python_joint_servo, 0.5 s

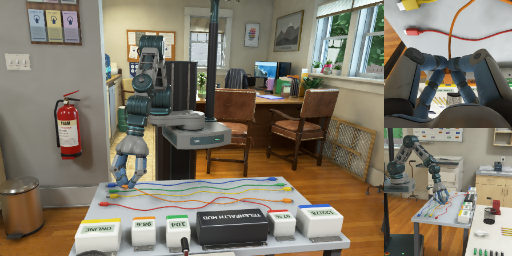R joints 92 -67 28 113 5 20 -48, 446 -385 98, 26 -22 -94, 92 36 17, 16, tips 0 -14 153, 10 0 151, 0 21 156, -22 0 156. Torso joints 575. Base. Camera 1267 -503 509, -89 37 -26, 38 92 3
arm.servo_j([1.603, -1.162, 0.483, 1.975, 0.094, 0.346, -0.832])
arm.gripper.move(0.016)
arm.move_thumb(0.000, -0.014, 0.153)
arm.move_index(0.010, 0.000, 0.151)
arm.move_middle(0.000, 0.021, 0.156)
arm.move_ring(-0.022, 0.000, 0.156)
torso.move(0.575)
base.move(0.000, 0.000, 0.000)

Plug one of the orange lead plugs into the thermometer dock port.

arm.servo_j([1.499, -1.165, 0.571, 1.941, 0.088, 0.339, -0.897])
arm.gripper.move(0.001)
arm.move_thumb(0.000, -0.015, 0.153)
arm.move_middle(0.000, 0.008, 0.150)
arm.move_ring(-0.011, 0.000, 0.151)
